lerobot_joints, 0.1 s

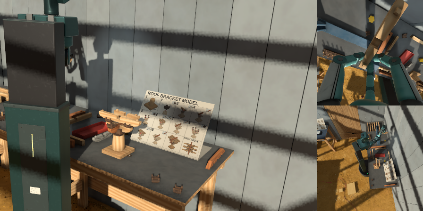R joints -23 74 62 23 -102 154, 618 269 364, 1 -1 -100, -49 -87 0, 18, tips 0 -24 153, 12 7 151, -13 7 150. Torso joints 592. Base. Camera -1250 -633 696, 95 11 -29, 13 -99 7
{"j1.pos": -22.6, "j2.pos": 74.5, "j3.pos": 62.2, "j4.pos": 23.4, "j5.pos": -102.0, "j6.pos": 154.0, "grip.pos": 12, "thumb_x.pos": 0.0, "thumb_y.pos": -24.3, "thumb_z.pos": 152.6, "index_x.pos": 11.5, "index_y.pos": 6.7, "index_z.pos": 150.8, "middle_x.pos": -12.8, "middle_y.pos": 7.4, "middle_z.pos": 150.1, "t1.pos": 592.0, "forward.pos": 0.0, "left.pos": 0.0, "turn_left.pos": 0.0}

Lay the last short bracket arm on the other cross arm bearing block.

{"j1.pos": -22.5, "j2.pos": 74.3, "j3.pos": 62.8, "j4.pos": 23.5, "j5.pos": -102.4, "j6.pos": 154.2, "grip.pos": 2, "thumb_x.pos": 0.0, "thumb_y.pos": -9.4, "thumb_z.pos": 145.9, "index_x.pos": 8.3, "index_y.pos": -2.5, "index_z.pos": 147.6, "middle_x.pos": -12.8, "middle_y.pos": 0.4, "middle_z.pos": 149.1, "t1.pos": 592.0, "forward.pos": -4.2, "left.pos": 0.0, "turn_left.pos": -1.1}
